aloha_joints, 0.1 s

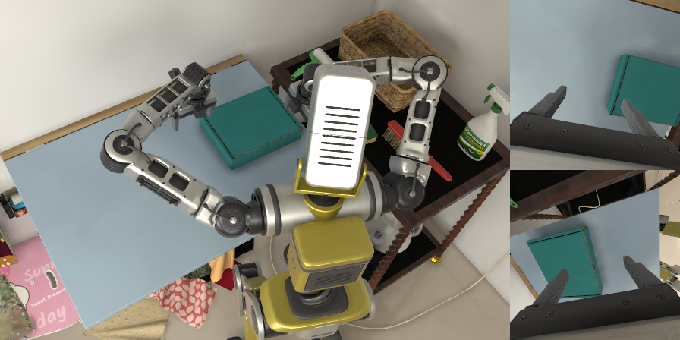R joints 132 23 -117 110 -63 67 146, 398 -53 189, 15 5 -99, -93 -32 -16, 100. L joints 128 54 -116 109 -76 86 -111, 435 256 200, 15 5 -99, 32 -95 1, 100. Torso joints 318. Base. Camera -592 379 1460, 54 -17 -82, -21 -98 7
[2.241, 0.949, -2.023, 1.902, -1.328, 1.495, -1.940, 0.91, 2.301, 0.402, -2.043, 1.916, -1.101, 1.164, 2.540, 0.91, 0.318, 0.000, 0.000, 0.000]

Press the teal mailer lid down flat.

[2.241, 0.951, -2.023, 1.905, -1.326, 1.501, -1.941, 0.91, 2.304, 0.406, -2.042, 1.919, -1.095, 1.173, 2.537, 0.91, 0.318, 0.000, 0.000, 0.000]
